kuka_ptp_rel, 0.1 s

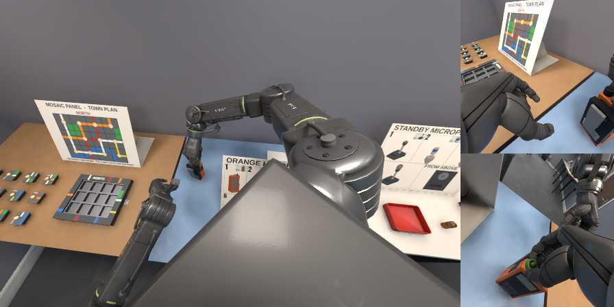R joints 58 47 -84 78 -67 70 82, 448 -205 131, -3 3 -100, -45 89 4, 12, tips 13 26 104, 21 51 105, 5 51 105, -9 36 47, -19 35 43. L joints 22 17 -66 106 -11 -69 104, 440 -63 141, 17 -52 -84, -94 -33 2, 26, tips 13 -13 104, 13 -66 105, 5 -36 62, -8 -34 55, -18 -33 50. Torso joints 882. Base. Head -45 57. Camera 103 -51 738, 38 -39 -84, -71 -70 0

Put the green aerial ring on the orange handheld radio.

R: GRIP(0.1)
L: GRIP(25.5)
